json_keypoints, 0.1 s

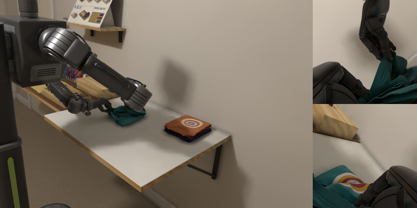R 518 -21 858, 7 19 -98, 83 53 17, 0, tips 13 34 104, 19 42 106, 3 40 106, -11 38 102, -24 40 92. L 464 54 824, 68 -15 -71, -71 10 -70, 1, tips 15 -28 104, 19 -43 106, 3 -41 106, -10 -39 103, -23 -40 92. Base. Camera -352 -1037 1385, 69 63 -35, 69 -72 7
{"right": {"points": [509.4, -43.9, 975.9, 510.0, -26.5, 856.7, 526.6, -15.9, 860.1], "thumb": [13.0, 34.3, 104.0], "index": [18.7, 42.3, 105.6], "middle": [3.2, 39.6, 105.6], "ring": [-10.7, 38.4, 102.4], "little": [-23.7, 39.8, 91.9]}, "left": {"points": [382.2, 71.6, 909.5, 456.8, 54.9, 816.4, 471.9, 52.7, 831.3], "thumb": [14.9, -28.3, 104.1], "index": [18.7, -43.2, 105.9], "middle": [3.2, -41.1, 106.4], "ring": [-10.5, -39.1, 102.7], "little": [-23.5, -39.9, 92.0]}, "base": [0.0, 0.0, 0.000]}

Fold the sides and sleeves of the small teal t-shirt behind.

{"right": {"points": [489.3, -45.7, 984.8, 494.5, -27.6, 865.9, 512.2, -19.0, 869.7], "thumb": [19.3, 72.1, 78.1], "index": [14.3, 18.4, 91.6], "middle": [5.3, 27.0, 97.9], "ring": [-10.7, 39.1, 102.4], "little": [-23.6, 39.7, 91.9]}, "left": {"points": [382.0, 71.5, 909.5, 457.1, 54.8, 816.8, 471.3, 52.8, 830.9], "thumb": [19.1, -67.5, 79.6], "index": [14.6, -17.5, 90.6], "middle": [5.0, -27.8, 98.1], "ring": [-10.5, -38.9, 101.8], "little": [-23.3, -40.1, 91.9]}, "base": [0.0, 0.1, 0.000]}
